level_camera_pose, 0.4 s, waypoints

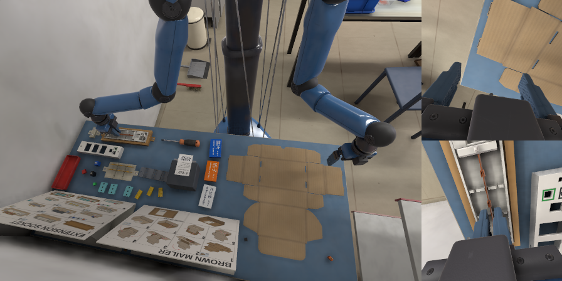R -576 885 507, 0 100 0, -17 0 -99, 10. L 441 814 287, 0 100 0, -100 0 -2, 94. Base. Camera 921, -9 89 44, 99 10 0
R356721377500600500483500401010 L610703322500600500400500498094 B500500500

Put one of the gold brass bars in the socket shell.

R356720377500600500483500401007
